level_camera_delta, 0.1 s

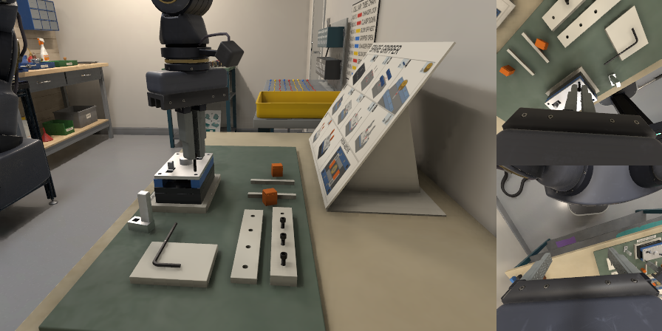R -373 -54 212, 0 100 0, 31 0 95, 110. L -87 154 475, 0 100 0, -73 0 -68, 7. Base. Camera 266, 0 36 93, 100 1 0

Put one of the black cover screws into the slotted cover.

R500500500500500500500 L500506500500500500493 B500500500
